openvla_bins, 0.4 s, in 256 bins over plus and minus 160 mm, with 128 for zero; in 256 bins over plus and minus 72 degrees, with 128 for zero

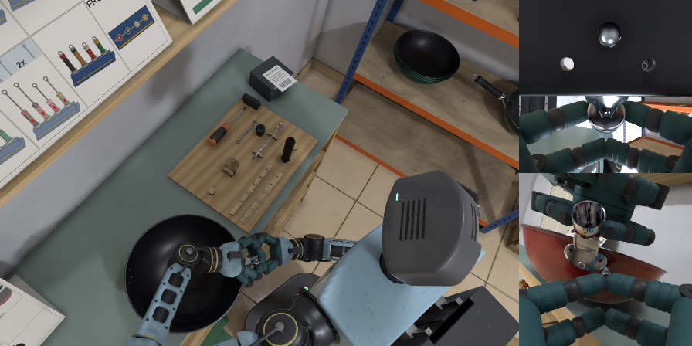R -29 230 1051, -89 1 -45, -8 -99 15, 0, tips 19 -7 109, 19 8 109, -19 6 110, -19 -7 113. L 15 227 985, 87 10 48, -14 -88 44, 20, tips 19 18 108, 19 -18 108, -19 -4 107, -19 5 107. Base. Camera 1090, 9 -46 -88

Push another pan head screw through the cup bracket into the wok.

127 128 128 128 128 128 0 128 128 128 128 128 128 128 128 128 128 128 128 128 128 128 128 128 128 12 128 128 128 128 128 128 128 128 128 128 128 128 128 128 128
